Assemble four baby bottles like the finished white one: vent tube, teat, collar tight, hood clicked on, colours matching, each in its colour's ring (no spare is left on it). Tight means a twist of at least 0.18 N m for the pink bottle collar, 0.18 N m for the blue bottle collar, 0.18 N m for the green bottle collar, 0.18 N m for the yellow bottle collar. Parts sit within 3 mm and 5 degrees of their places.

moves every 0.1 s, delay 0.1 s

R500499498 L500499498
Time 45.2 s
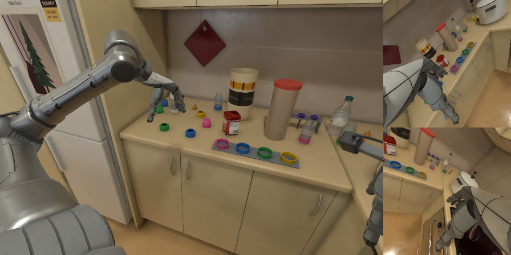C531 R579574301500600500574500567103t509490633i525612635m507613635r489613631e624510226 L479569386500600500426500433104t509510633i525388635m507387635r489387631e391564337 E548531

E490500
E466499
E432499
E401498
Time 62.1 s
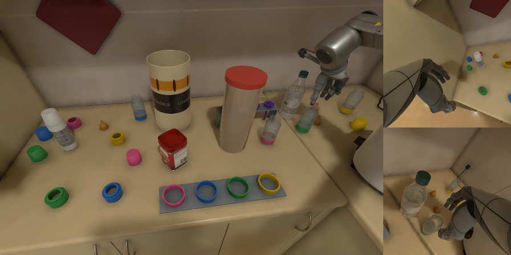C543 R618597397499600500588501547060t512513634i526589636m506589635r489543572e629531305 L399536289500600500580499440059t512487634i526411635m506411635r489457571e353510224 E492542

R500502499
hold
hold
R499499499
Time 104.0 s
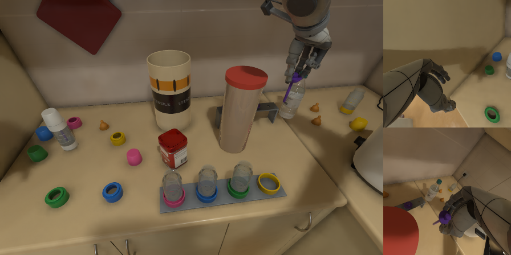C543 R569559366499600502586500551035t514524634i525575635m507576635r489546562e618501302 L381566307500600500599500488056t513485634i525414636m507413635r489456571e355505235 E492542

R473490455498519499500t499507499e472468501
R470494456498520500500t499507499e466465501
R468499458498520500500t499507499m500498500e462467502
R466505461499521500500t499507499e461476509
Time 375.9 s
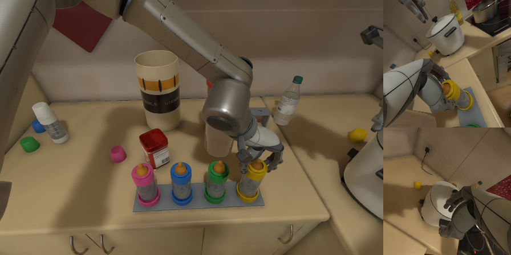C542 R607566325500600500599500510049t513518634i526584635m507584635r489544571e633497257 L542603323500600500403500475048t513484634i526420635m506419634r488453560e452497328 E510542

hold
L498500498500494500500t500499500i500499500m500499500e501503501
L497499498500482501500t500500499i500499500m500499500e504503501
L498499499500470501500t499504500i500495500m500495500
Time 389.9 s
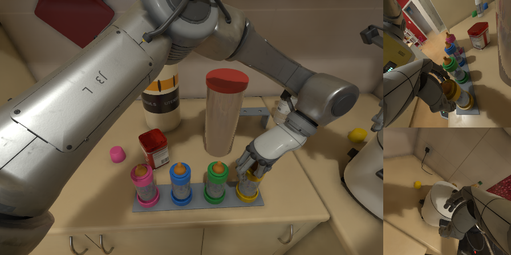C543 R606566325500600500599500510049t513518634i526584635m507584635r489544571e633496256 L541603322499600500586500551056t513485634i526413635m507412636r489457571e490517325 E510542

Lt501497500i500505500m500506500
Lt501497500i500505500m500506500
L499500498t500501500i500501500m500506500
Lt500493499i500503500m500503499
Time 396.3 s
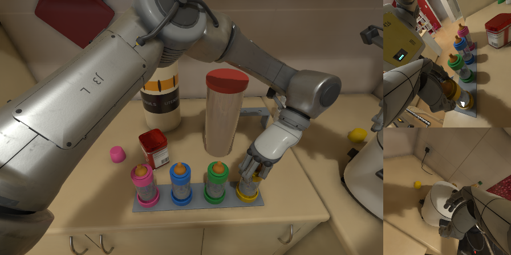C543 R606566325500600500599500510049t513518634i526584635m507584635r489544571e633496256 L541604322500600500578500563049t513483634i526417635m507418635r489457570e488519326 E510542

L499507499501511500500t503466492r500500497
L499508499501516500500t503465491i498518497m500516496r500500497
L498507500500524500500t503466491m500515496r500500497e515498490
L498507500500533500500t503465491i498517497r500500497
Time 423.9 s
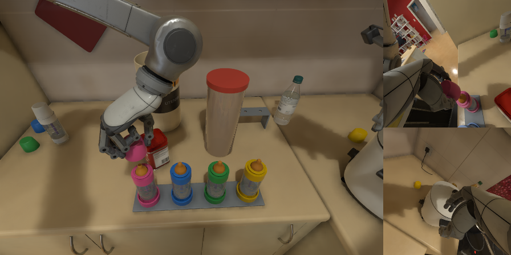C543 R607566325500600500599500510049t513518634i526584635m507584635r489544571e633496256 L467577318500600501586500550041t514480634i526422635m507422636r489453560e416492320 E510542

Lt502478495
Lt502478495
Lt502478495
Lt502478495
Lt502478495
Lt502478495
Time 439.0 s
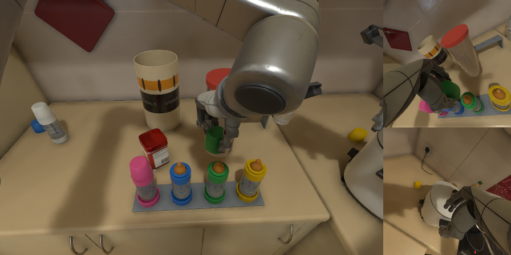C543 R606566325500600500599500510049t513518634i526584635m507584635r489544571e633496257 L515575322499600500536501407041t514480634i526423635m507421636r488454560e451491323 E510542

L505508499t503478495i498511498
L500506500t503478495
L498503499500500499500t503478495
Lt503478495
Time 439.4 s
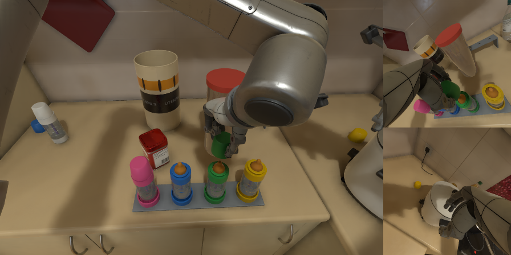C543 R606566325500600500599500510049t513518634i526584635m507584635r489544571e633496257 L517578322499600500535500406042t514480634i526422636m507421636r488454560e453492324 E510542

L499499499t503478495
hold
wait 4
L497500499
L496500499
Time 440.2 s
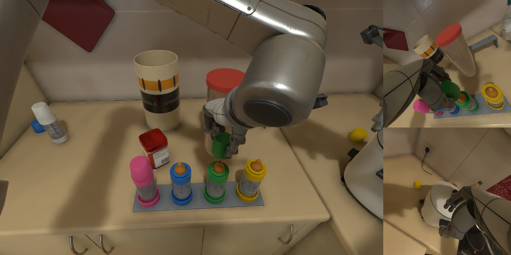C543 R607566325500600500599500510049t513518634i526584635m507584635r489544571e633496256 L517578322500600500535500406042t514480634i526422636m507421636r488454560e453492324 E510542

hold
hold
L499499499500499500500
L499497500500494500500
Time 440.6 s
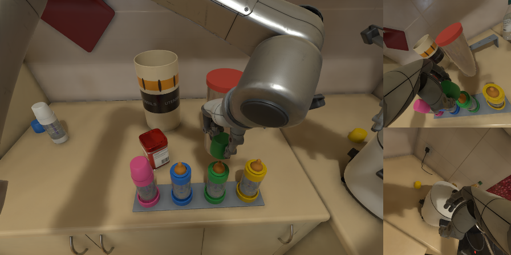C543 R607566325500600500599500510049t513518634i526584635m507584635r489544571e633496256 L516578322500600500535500406042t514480634i526422636m507421636r488454560e453492325 E510542

L499495500500489500500
L499496499500489500500
L498499498500491500500
L498502498501495500500
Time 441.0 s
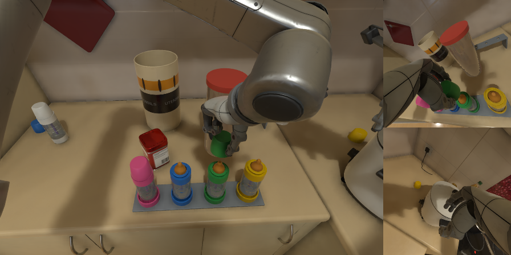C543 R607566325500600500599500510049t513518634i526584635m507584635r489544571e633496257 L516577322500600500548500412042t514480634i526422636m507421636r488454560e455492324 E510542

L499503498
L499502498
hold
hold
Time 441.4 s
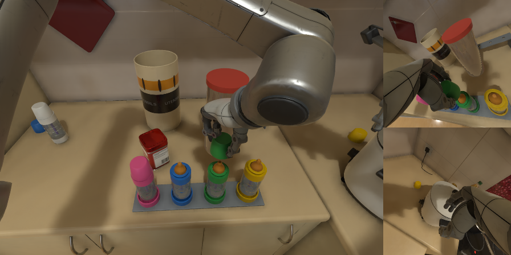C543 R606566325500600500599500510049t513518634i526584635m507584635r489544571e633496257 L516578322500600501550501414042t514480634i526422636m507421636r488454560e456493324 E510542

hold
L498506501496500500500t504473493i498514497m499514496
L498514503491499499500t504471492i498514496
L498519507485499499500t504471492
L497522509481500499500t504471492i498515496
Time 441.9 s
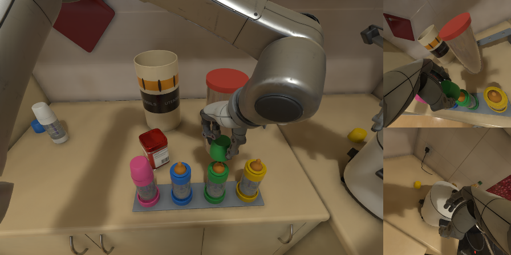C543 R606566325500600500599500510049t513518634i526584635m507584635r489544571e633496257 L516582322500600491551492414041t514479634i526423635m506421636r488454560e453499329 E510542

L498522506486500498500t504472492m500515495
L498518502494500499500t504472492
L499512499t504472492
L499507498t504472492
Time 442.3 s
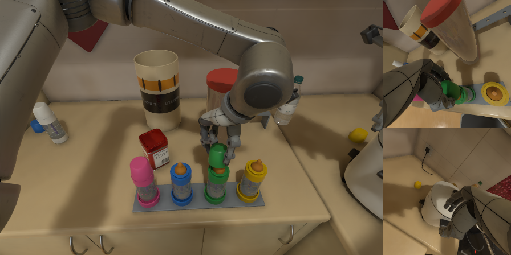C543 R607566325500600500599500510049t513518634i526584635m507584635r489544571e634496256 L516591324501596474551477417041t514479634i526422635m506421636r488454560e450507333 E510542

L499506499500500499500t504472492
L498506500t504472493
L498504500t503472493
L499502498t503472493
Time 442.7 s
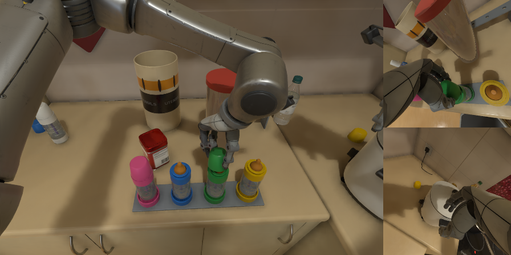C543 R606566325500600500599500510049t513518634i526584635m507584635r489544571e633496256 L516594324502596474551476417041t514479634i526423635m506421636r488454560e450509334 E510542

L499501496501500500500t504471493
L499500494503500500500t503471493
L499500493505500500500t503471492e509493496
L499500493507500500500t503471492
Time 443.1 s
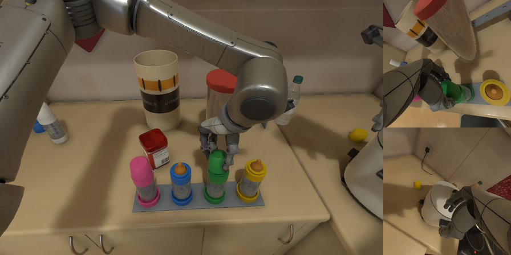C543 R607566325500600500599500510049t513518634i526584635m507584635r489544571e633496256 L516595323502597476551479416041t514479634i526423635m506421636r488454560e452508333 E510542

L499500493511500501500t503471492
L499501493513500501500t503471492
L500502495512500501500t503471492
L499503497510500501500t503472492
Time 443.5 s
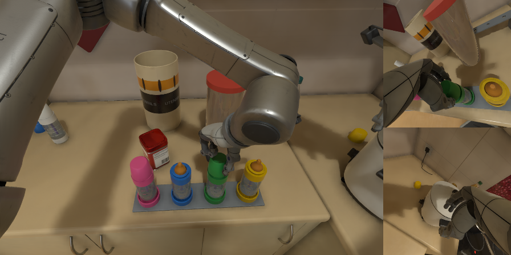C543 R607566325500600500599500510049t513518634i526584635m507584635r489544571e633496256 L516596321501600493551493414041t514479634i526422635m506421636r488454560e460504330 E510542

L498504499t503472492
L498505500t503472492
L498506500500500500500t503471493m500514496
L498507500t503471493
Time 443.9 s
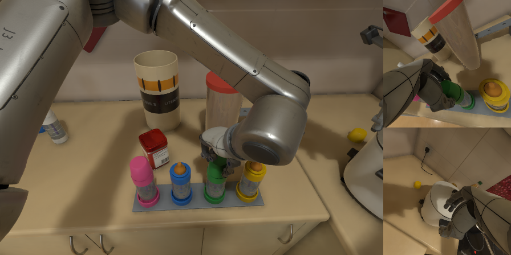C543 R606566325500600500599500510049t513518634i526584635m507584635r489544571e633496257 L516597321500600500551500414041t514480634i526423635m506422635r488454560e463504330 E510542

Lt503471493
L498506499t503471493
Lt503471493
Lt502471493i498514497m500514496
R499498500t500498500i500502500m500502500 Lt502478496i498510498m500511497
R503494504t499495500i500505500m500506500 L498502499t500492499i499503499m500504499
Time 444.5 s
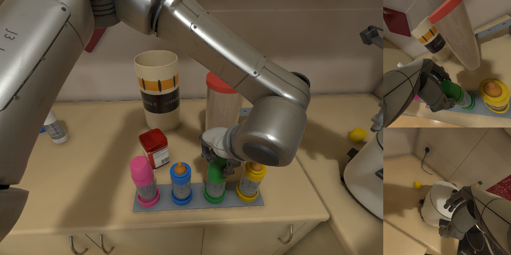C543 R607566325500600500599500510050t513518634i526584635m507584635r489544571e633497257 L516597322500600500551500414041t514480634i526423635m507422635r488454560e463504330 E510542

R508491510500499500500t499491500i500508500m500509500 L498499499t500501500i500499500m500499500
R515493520500498500500i500507500 L498498500
R521497528 L499497499i500499500m500499500
R524503535501498499500 L499490499t500500499i500499500m500499500
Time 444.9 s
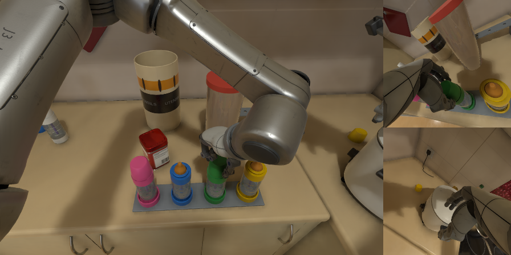C543 R613564334499600499599501512067t512509634i526592635m507593635r489544571e633497259 L516596321500600500551500414045t513482634i526421635m507420635r488454560e463503329 E510542

R526509539501498499500 L499481499t500502500i500497500m500497500
R527515539501498499500e494508524 L497473500t499505500i500493500m500494500r500501503
R526518538501498500500 L493469501t499508500i500490500m500491500r501502506
R526521537502498500500 L481469505t499505500r501503507
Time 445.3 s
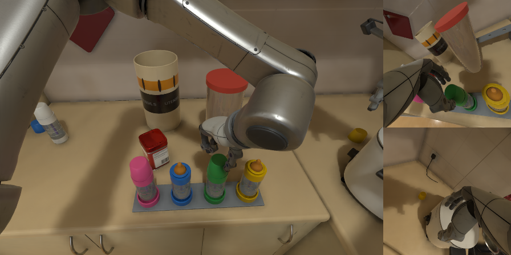C543 R625570351499600499599501515067t512509634i526593635m507593635r489544571e631501268 L515586322500600500551500414056t513486634i526414635m507414635r489455563e457497327 E510542

R527524536502498499500 L469470510i499496500r500502507
R527526534 L459472513500499500500
R527527532502499499500 L454475514r500500503e444489490
R528529530502499499500 L451479514500499500500
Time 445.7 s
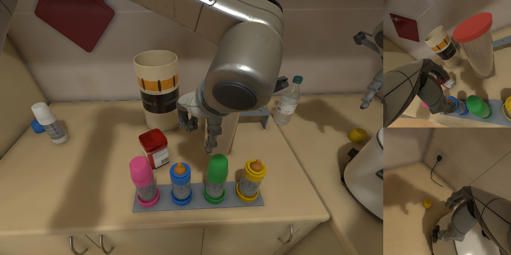C543 R638582367499600499599501517067t512509634i526593635m507593635r489544571e629509279 L499574327501600500551499414062t512489634i525411635m507410635r489457570e435491323 E510542

R530531527 L450481514
R531532524501499499500 L449483514500499501500r500500501
R532533521 L449486514500498501500
R533535517502499499500 L448487514e444507476
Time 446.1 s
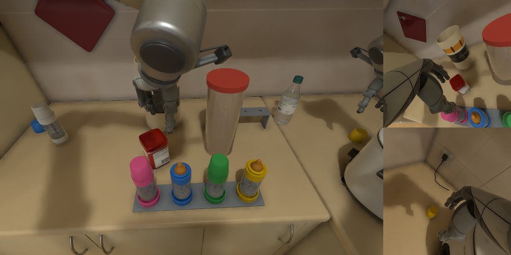C543 R652596378499600498598501518067t512509634i526593635m507593635r489544571e627522289 L477566334501600500553499415062t512489634i525411635m507410635r489457571e408492315 E510542

R531536513 L448488514e446508472
R526533507 L448488514501499501500
R520530503 L447490514501498501500
R512523500 L447491514
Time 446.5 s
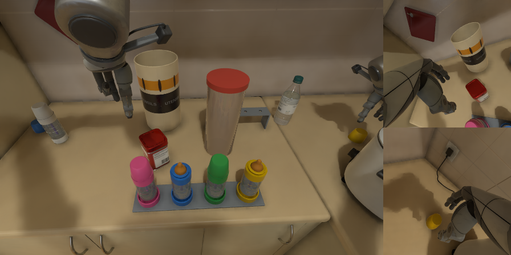C543 R664611382499600499598501518067t512509634i526593635m507593635r489544571e626535294 L454562340500600500554500416062t512489634i525411635m507410635r489457571e384497301 E510542

R505517499 L448491514
R501511499 L448491514500499500500
R499507499 L447491514500498500500
L448490515501498501500e476514470
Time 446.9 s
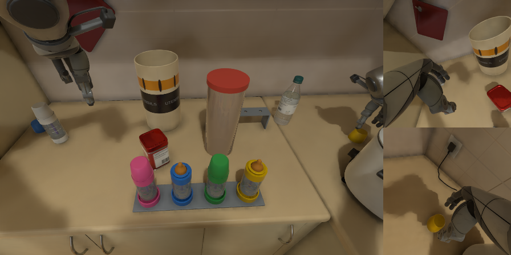C543 R666617383500600500598500518067t512509634i526593635m507593635r489544571e626539295 L431558347501600499555499417062t512489634i525411635m507410635r489457571e367506286 E510542

L449491515
R500500498 L450490516501499501500
L450490516
L455491515501498501500
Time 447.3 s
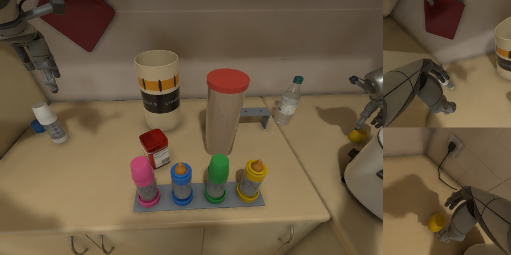C543 R666617383500600500598500518067t512509634i526593635m507593635r489544571e626539295 L409554355500600499556499417062t512489634i525411635m507410635r489457571e359513274 E510542

L462492513
L473493510
L482495507
L489498504501499500500
